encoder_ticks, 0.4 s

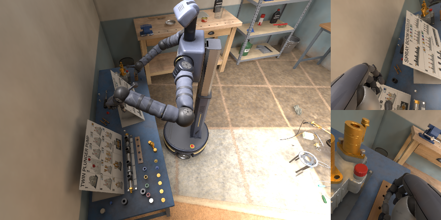R joints 51 34 -80 88 20 -94 132, 570 -254 836, 21 0 -98, 32 -94 7, 0, tips 18 35 106, 19 56 108, 6 44 66, -10 41 59, -21 40 53. L joints 111 99 -94 109 104 -72 -19, 419 460 1153, 0 0 -100, -88 48 0, 23, tips 17 -21 106, 16 -73 108, 6 -44 74, -10 -40 66, -21 -39 60. Torso joints 771. Base. Camera 44 1008 1860, 12 -62 -77, -99 -14 -4
2631,2440,1141,3053,2271,973,3554,0,18,35,106,19,56,108,6,44,66,-10,41,59,-21,40,53,3311,3179,978,3285,3231,1234,1834,23,17,-21,106,16,-73,108,6,-44,74,-10,-40,66,-21,-39,60,771,0,0,2048

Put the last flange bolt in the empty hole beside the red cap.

2644,2449,1154,3079,2282,948,3542,0,18,37,105,19,52,106,6,44,66,-10,41,59,-21,40,53,3311,3180,978,3286,3231,1234,1834,23,17,-21,106,16,-73,108,6,-44,74,-10,-40,66,-21,-39,60,771,0,0,2048
